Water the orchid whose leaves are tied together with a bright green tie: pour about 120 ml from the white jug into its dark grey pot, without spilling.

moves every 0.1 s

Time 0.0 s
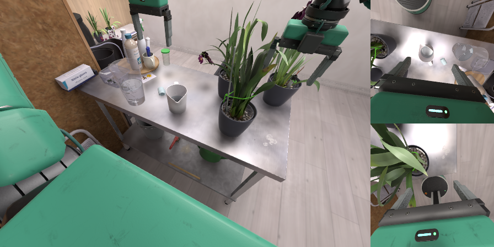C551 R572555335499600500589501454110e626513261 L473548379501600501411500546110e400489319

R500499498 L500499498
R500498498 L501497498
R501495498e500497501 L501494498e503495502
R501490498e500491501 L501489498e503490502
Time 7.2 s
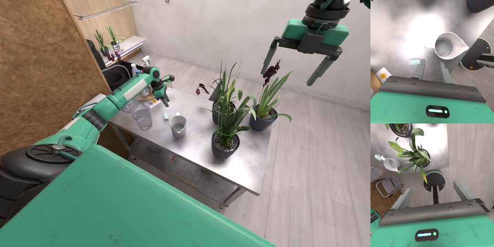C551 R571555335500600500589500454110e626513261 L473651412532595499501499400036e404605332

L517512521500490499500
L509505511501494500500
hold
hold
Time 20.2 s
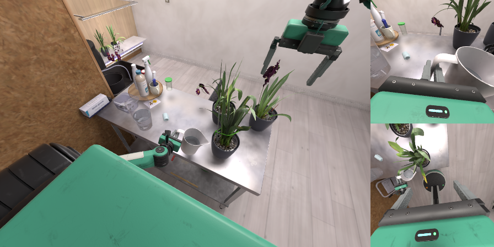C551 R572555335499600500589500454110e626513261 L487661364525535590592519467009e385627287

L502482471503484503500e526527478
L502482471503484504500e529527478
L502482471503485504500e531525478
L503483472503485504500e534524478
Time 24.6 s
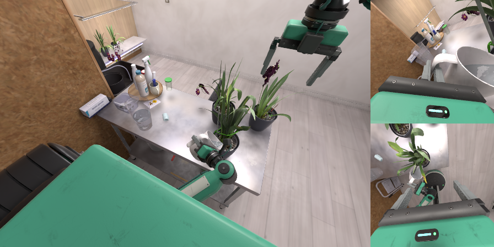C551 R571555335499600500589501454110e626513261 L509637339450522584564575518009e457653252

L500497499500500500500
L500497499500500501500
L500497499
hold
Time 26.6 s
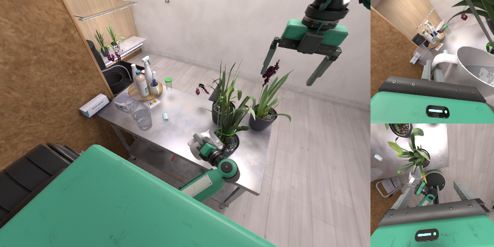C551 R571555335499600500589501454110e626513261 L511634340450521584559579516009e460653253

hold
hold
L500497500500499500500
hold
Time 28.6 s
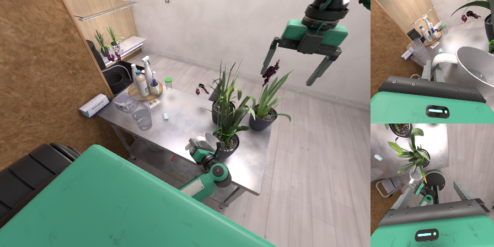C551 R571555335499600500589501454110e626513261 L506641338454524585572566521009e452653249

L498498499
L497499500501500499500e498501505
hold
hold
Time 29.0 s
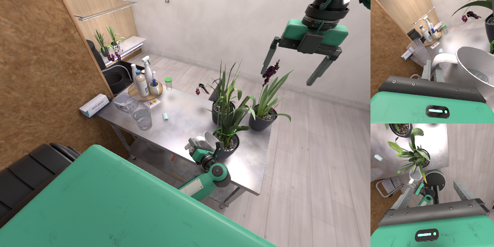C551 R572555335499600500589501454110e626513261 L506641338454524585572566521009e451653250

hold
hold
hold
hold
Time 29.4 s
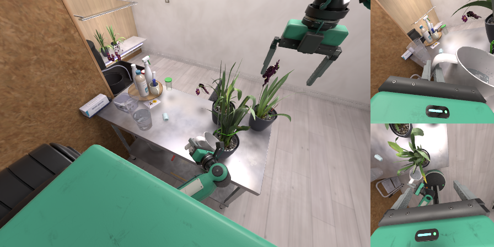C551 R571555335499600500589501454110e626513261 L506641338454524585572566521009e451653250

hold
hold
hold
hold
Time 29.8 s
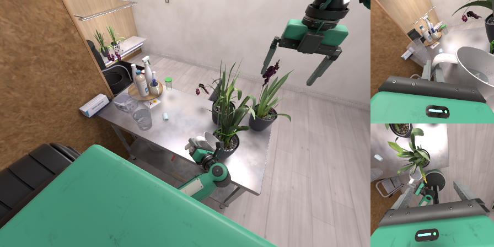C551 R572555335499600500589501454110e626513261 L506641338454524585572566521009e452653250

hold
hold
hold
hold
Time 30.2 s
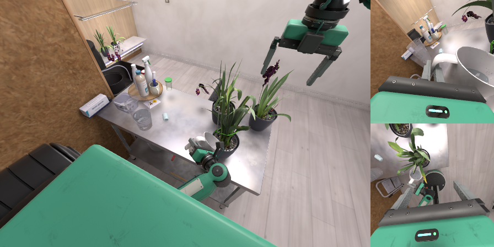C551 R572555335499600500589501454110e626513261 L506641338454524585572566521009e452653250

hold
hold
hold
hold
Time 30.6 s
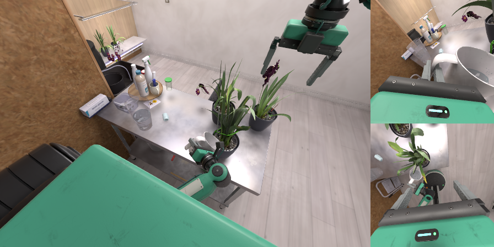C551 R572555335499600500589501454110e626513261 L506641338454524585572566521009e452653250

L495500500500501497500
L490502502501503495500
L484505504502506492500
L479507505502507490500
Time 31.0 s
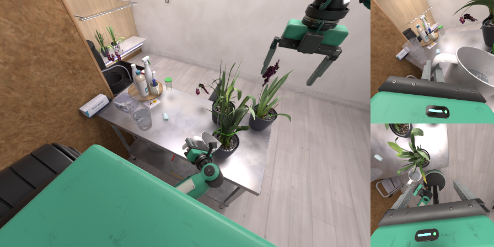C551 R571555335499600500589501454110e625513261 L501643340461526588579559517009e445653249

L475508506502509488500
L473509507502510487500
L472509508502510486500e445491503
L475510509502510487500e446488507
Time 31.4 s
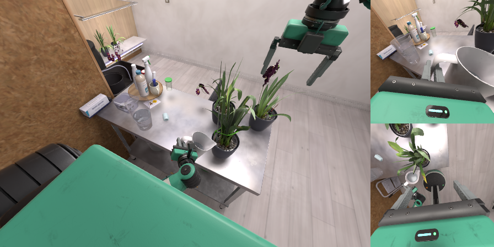C551 R572555335499600500589501454110e626513262 L490648344481530594591542506009e424651248

L483514515501512489500
L492519523499514492500
L498522527497515493500
L500522529497516494500
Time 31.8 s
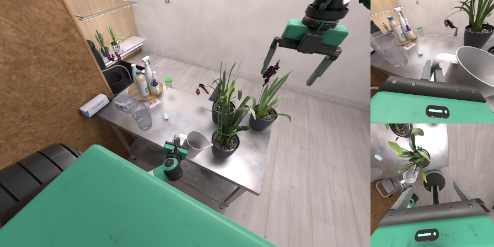C551 R572555335499600500589501454110e626513262 L487657354505533594594530485009e405645255

L500521529498516494500
L499520529497516494500
L499519529497516494500
L499518530497516494500
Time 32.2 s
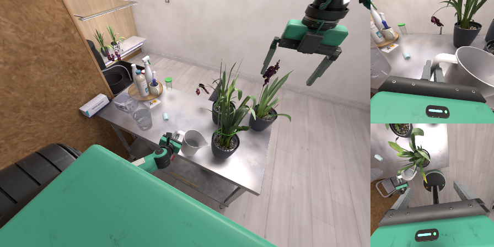C551 R572555335499600500589500454110e626513261 L487666367530535589590521461009e393638268

L499518530497516494500
L499516531497516494500
L499515531497516494500
L499514532497515494500e495483538
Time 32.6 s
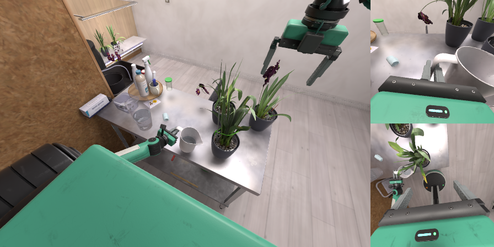C551 R572555335499600500589500454110e626513261 L487674381553535577579511440009e387630281

L498512533498515494500e499484540
L498511535497516494500
L497510536497516494500
L497507539497515494500e524503528
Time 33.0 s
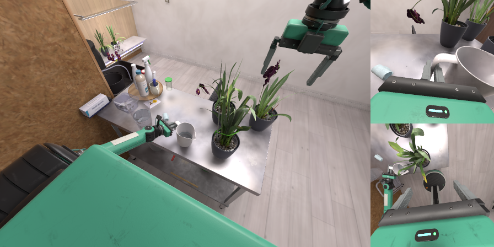C551 R572555335500600500589500454110e626513261 L486679397573531560563502422009e389626295

L499508537497514496500e530504531
L500508532498511497500e531503530
L501511521499507498500e528504522
L501511511499504499500e522504514
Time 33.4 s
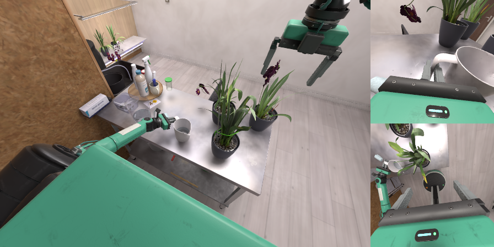C551 R572555335499600500589500454110e626513260 L485684409582530548551499414009e401628306

L501509503499502500500e516504508
L501506500
hold
L500500498499500499500
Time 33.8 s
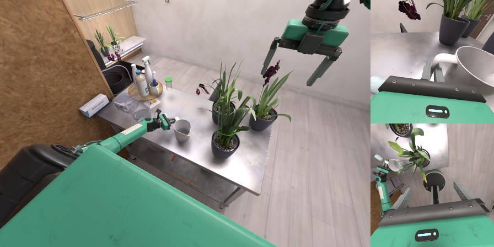C551 R572555335500600500589500454110e626513261 L486687410583530547550499413009e405630308

hold
L501499498
L501499498500500500523
hold
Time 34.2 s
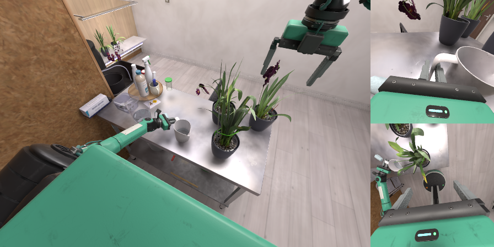C551 R572555335499600500589500454110e626513261 L486687410583530547550499413026e405630308

hold
hold
L499498498
L495497496
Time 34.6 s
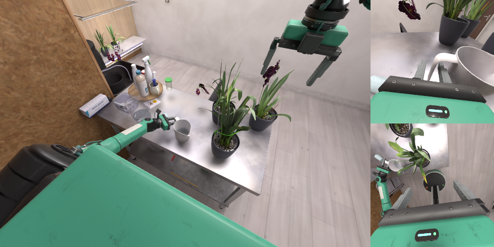C551 R572555335499600500589500454110e626513261 L485687410583530547550498413032e405630307

L489495492
L481491487
L475487482e476496483
L477485474e472495478
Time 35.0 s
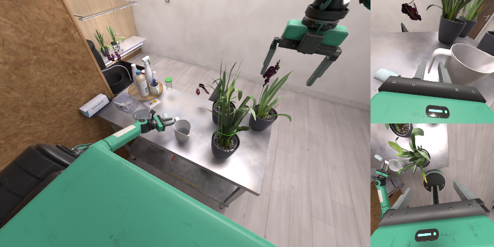C551 R571555335499600500589500454110e626513261 L477683404583530547550498413032e397628302

L481483468e469491477
L484482468e471489478
L486484471e475489480
L490488478e482491485
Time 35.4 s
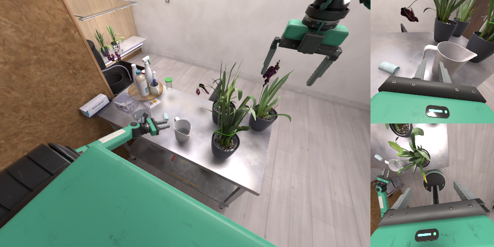C551 R572555335499600500589500454110e626513261 L470677392583530547550499413032e383623292

L493491484e488494490
L497495491e495498496
hold
hold
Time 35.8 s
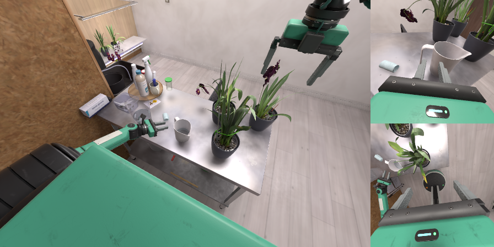C551 R572555335499600500589500454110e626513261 L469675389583530547550499413032e380621289

hold
hold
hold
L501498498
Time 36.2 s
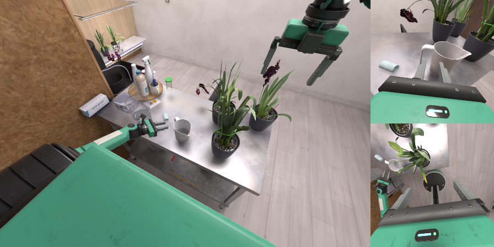C551 R572555335499600500589500454110e626513261 L469675389583530547550499413032e380621289

hold
hold
hold
hold
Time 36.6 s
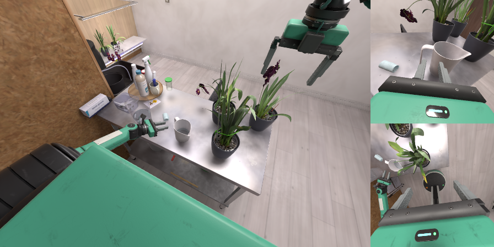C551 R572555335499600500589500454110e626513261 L469675389583530547550499413032e380621289

hold
hold
hold
hold
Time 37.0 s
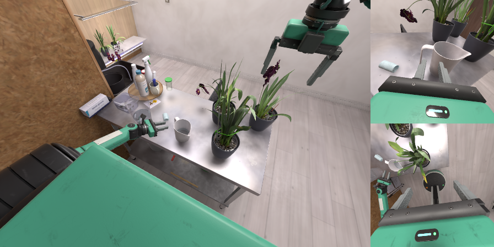C551 R572555335499600500589500454110e626513261 L469675389583530547550499413032e380621289

hold
hold
hold
hold
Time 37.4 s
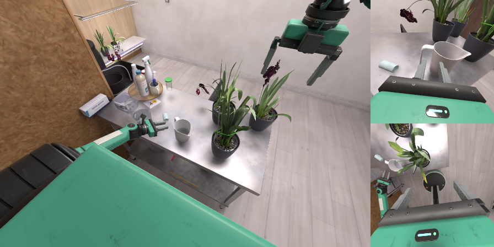C551 R572555335499600500589500454110e626513261 L469675389583530547550499413032e380621289

hold
hold
hold
hold
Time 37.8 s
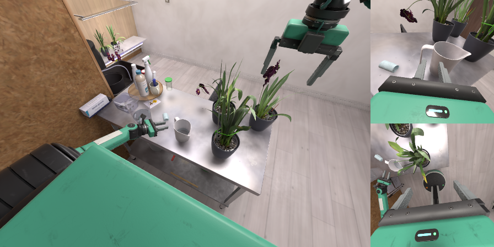C551 R572555335499600500589500454110e626513261 L469675389583530547550499413032e380621289

done
